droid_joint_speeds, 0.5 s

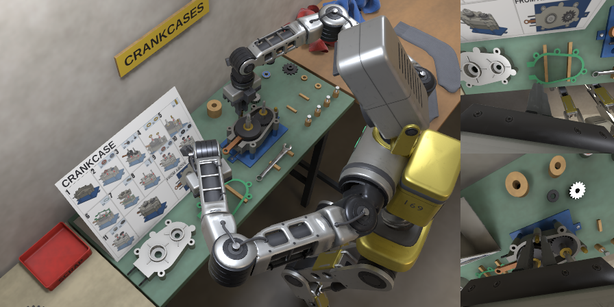R joints 96 22 -98 84 96 -85 82, 490 -75 114, 0 0 -100, -36 -93 0, 15. L joints 113 56 -114 112 100 -82 23, 408 246 131, 0 0 -100, -49 -87 0, 0. Torso joints 380. Base. Camera 40 769 1282, 28 -48 -83, -87 -50 0

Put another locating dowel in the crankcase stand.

[0.00, 0.00, 0.00, 0.00, 0.00, 0.00, 0.00, 1.00, 0.00, 0.00, 0.00, 0.00, 0.00, 0.00, 0.00, 1.00, 0.000, 0.000, 0.000, 0.000]
